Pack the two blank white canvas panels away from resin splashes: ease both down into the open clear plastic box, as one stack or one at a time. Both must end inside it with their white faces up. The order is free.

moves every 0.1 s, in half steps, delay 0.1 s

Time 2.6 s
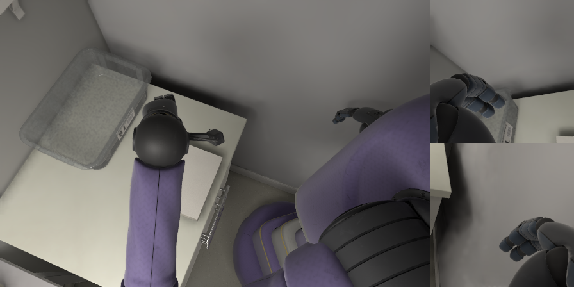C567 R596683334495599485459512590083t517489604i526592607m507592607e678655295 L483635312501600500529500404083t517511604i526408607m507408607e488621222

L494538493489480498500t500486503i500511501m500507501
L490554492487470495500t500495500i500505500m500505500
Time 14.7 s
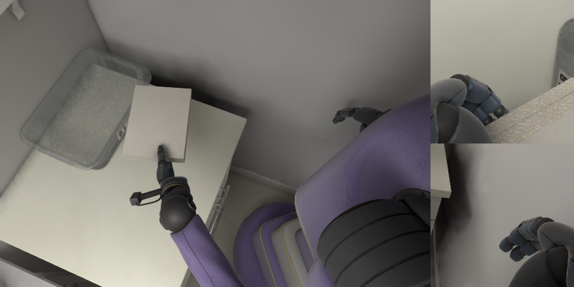C567 R596683334495599485459512590083t517489604i526592607m507592607e678655295 L473675315476504597499400504028t517482606i526439606m507439606e531646216

hold
L504496499
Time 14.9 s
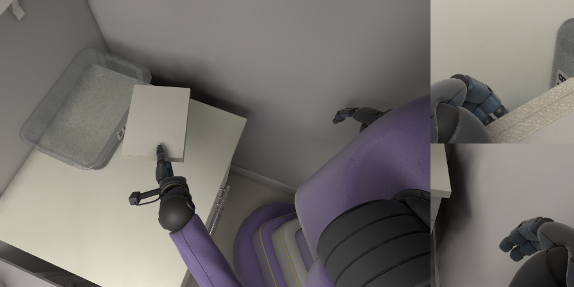C567 R596683334495599485459512590083t517489604i526592607m507592607e678655295 L472675315476504597499400504028t517482606i526439606m507439606e530646216

hold
hold
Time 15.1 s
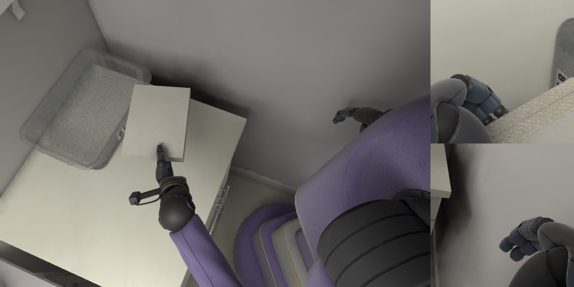C567 R596683334495599485459512590083t517489604i526592607m507592607e678655295 L472675315476504597499400504028t517482606i526439606m507439606e530646216

hold
Lt504473491
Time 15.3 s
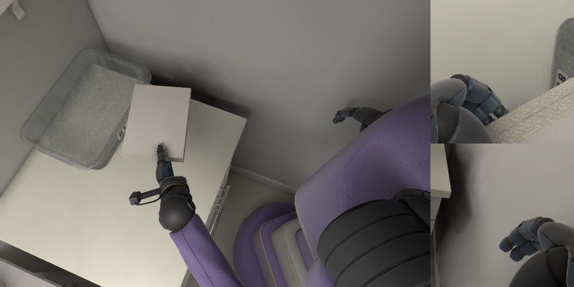C567 R596683334495599485459512590083t517489604i526592607m507592607e678655295 L472675315476504597499400504028t517482606i526439606m507439606e530646216

hold
hold
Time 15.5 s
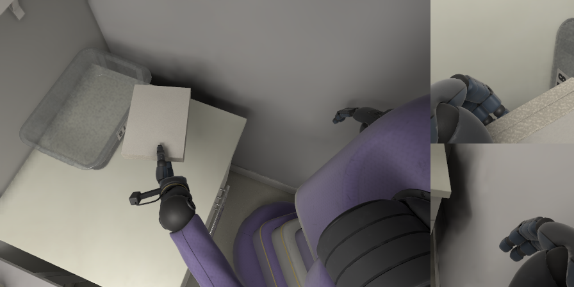C567 R596683334495599485459512590083t517489604i526592607m507592607e678655295 L472675315476504597499400504028t517482606i526439606m507439606e530646216

Lt503473491
hold
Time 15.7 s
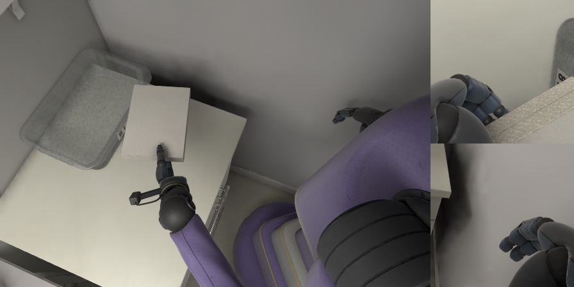C567 R596683334495599485459512590083t517489604i526592607m507592607e678655295 L472675315476504597499400504028t517482606i526439606m507439606e530646216

hold
hold
hold
hold
Li500518494
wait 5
Lm500510498
hold
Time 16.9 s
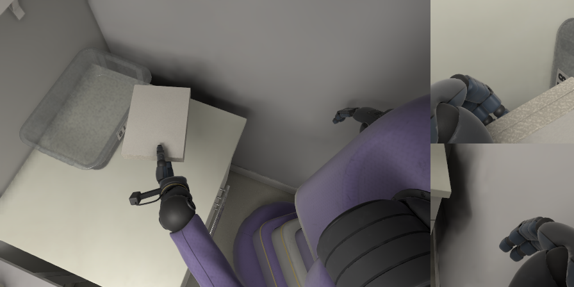C567 R596683334495599485459512590083t517489604i526592607m507592607e678655295 L472675315476504597499400504028t517482606i526439606m507439606e530646216

hold
hold
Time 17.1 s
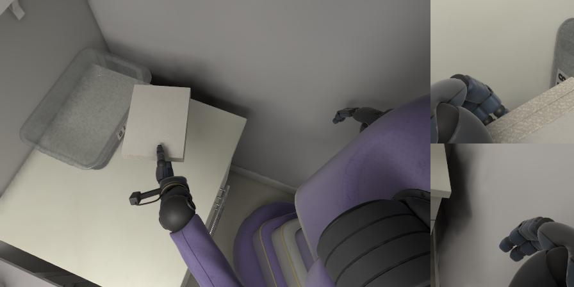C567 R596683334495599485459512590083t517489604i526592607m507592607e678655295 L472675315476504597499400504028t517482606i526439606m507438606e530646216

Lm500510497
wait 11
R502500500
R502504500e502506500 Le500506500
R503510497e502512500 Le500512498
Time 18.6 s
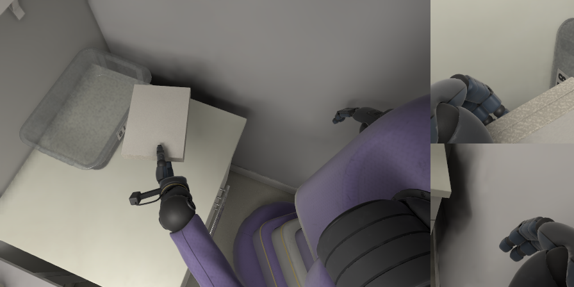C567 R596684334495599485459512590083t517489604i526592607m507592607e678655295 L472675315476504597499400504028t517482606i526439606m507438606e530646216

R503514497e502518500 L502494498e498516498
R502516498e500520500 Le497518497
